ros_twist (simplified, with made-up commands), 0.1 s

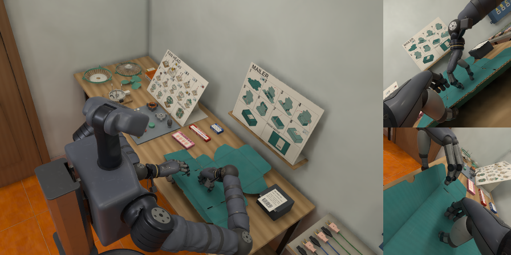R 498 8 28, 1 1 -100, -2 100 1, 38, tips 15 21 124, 20 75 126, 4 73 125, -12 74 122, -28 75 109. L 405 78 77, 57 -12 -82, -80 17 -58, 51, tips 16 -11 124, 21 -78 125, 4 -77 125, -12 -78 122, -28 -80 109. Base. Camera -190 -647 1211, 49 57 -66, 81 -58 9

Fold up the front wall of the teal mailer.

right_twist: {linear: {x: 0.000, y: 0.000, z: 0.000}, angular: {x: 0.00, y: 0.00, z: 0.00}}
right_gripper: {position: 0.039}
right_thumb: {thumb_x: 0.000, thumb_y: 0.000, thumb_z: 0.000}
right_index: {index_x: 0.000, index_y: 0.000, index_z: 0.000}
right_middle: {middle_x: 0.000, middle_y: 0.000, middle_z: 0.000}
right_ring: {ring_x: 0.000, ring_y: 0.000, ring_z: 0.000}
right_little: {little_x: 0.000, little_y: 0.000, little_z: 0.000}
left_twist: {linear: {x: 0.145, y: 0.001, z: -0.006}, angular: {x: 0.08, y: 0.35, z: -0.01}}
left_gripper: {position: 0.039}
left_thumb: {thumb_x: 0.000, thumb_y: 0.000, thumb_z: 0.000}
left_index: {index_x: 0.000, index_y: 0.000, index_z: 0.000}
left_middle: {middle_x: 0.000, middle_y: 0.000, middle_z: 0.000}
left_ring: {ring_x: 0.000, ring_y: 0.000, ring_z: 0.000}
left_little: {little_x: 0.000, little_y: 0.000, little_z: 0.000}
cmd_vel: {linear: {x: 0.000, y: 0.000}, angular: {z: 0.00}}
